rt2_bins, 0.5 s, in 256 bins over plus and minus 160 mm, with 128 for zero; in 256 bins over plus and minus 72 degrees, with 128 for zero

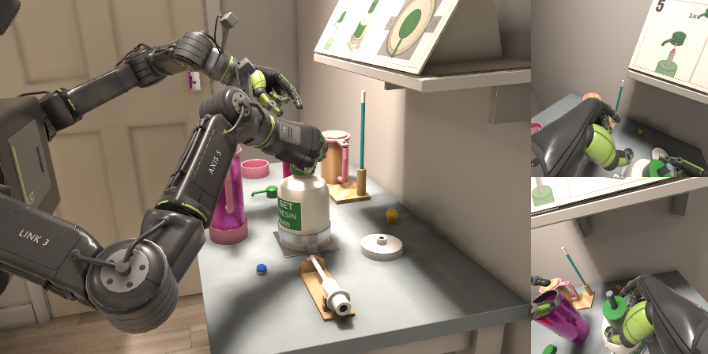R 596 -67 184, 24 69 -68, 94 -33 -1, 36, tips 15 11 124, 16 81 126, 6 43 73, -10 41 62, -22 39 58. L 600 42 259, 47 -57 -68, -78 -63 -1, 34, tips 14 -13 124, 15 -81 126, 7 -44 74, -10 -40 66, -22 -39 59. Base. Camera 377 -855 446, 17 92 -34, 98 -20 -5

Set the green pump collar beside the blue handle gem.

0 127 129 129 128 127 79 162 128 128 128 127 128 128 128 128 128 128 128 131 128 128 129 128 129 128 128 128 128 165 128 128 128 128 128 128 128 128 128 128 128 128 128 128 128 128 128 128
